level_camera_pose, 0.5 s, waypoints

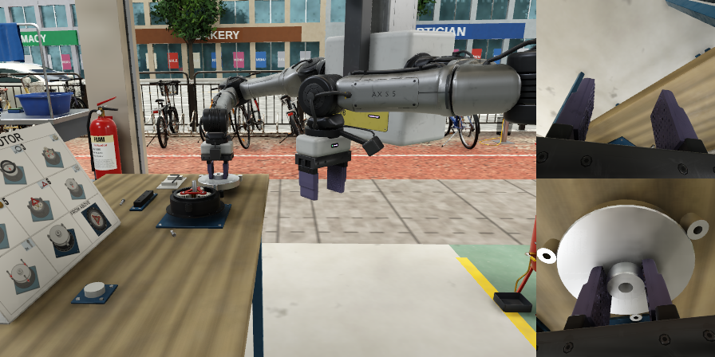R -162 340 1250, 0 100 0, 100 0 -4, 34. L 101 230 735, 0 100 0, -79 0 -61, 60. Base. Camera 399, 0 27 96, 100 1 0
R460585563500600500600500496034 L525557434500600500421500439060 B500500500

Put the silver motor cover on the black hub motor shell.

R456565542500600500600500496000
